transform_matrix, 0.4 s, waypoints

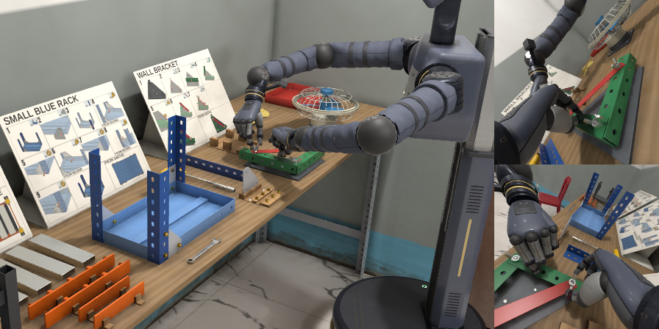R 576 42 873, -23 15 -96, 44 90 4, 21, tips 16 20 125, 15 69 125, 7 45 64, -10 42 57, -22 41 52. L 495 77 859, 32 -39 -86, -23 85 -47, 0, tips 14 -44 123, 17 -53 125, 7 -44 67, -10 -41 60, -21 -40 54. Base. Camera 464 2002 1638, 6 -92 -39, -99 -9 5
right matrix: -0.870 0.437 -0.228 0.576 0.411 0.899 0.155 0.042 0.273 0.041 -0.961 0.873; gripper: 0.021; thumb: 0.016 0.020 0.125; index: 0.015 0.069 0.125; middle: 0.007 0.045 0.064; ring: -0.010 0.042 0.057; little: -0.022 0.041 0.052
left matrix: -0.918 -0.228 0.323 0.495 -0.349 0.852 -0.390 0.077 -0.187 -0.471 -0.862 0.859; gripper: 0.000; thumb: 0.014 -0.044 0.123; index: 0.017 -0.053 0.125; middle: 0.007 -0.044 0.067; ring: -0.010 -0.041 0.060; little: -0.021 -0.040 0.054
base: 0.000 0.000 0.000

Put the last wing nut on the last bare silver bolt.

right matrix: -0.870 0.437 -0.229 0.577 0.411 0.899 0.154 0.041 0.273 0.040 -0.961 0.873; gripper: 0.025; thumb: 0.016 0.017 0.125; index: 0.015 0.072 0.126; little: -0.021 0.041 0.052
left matrix: -0.919 -0.228 0.323 0.495 -0.349 0.853 -0.389 0.077 -0.186 -0.470 -0.863 0.858; thumb: 0.017 -0.062 0.113; index: 0.021 -0.035 0.115; little: -0.022 -0.040 0.054
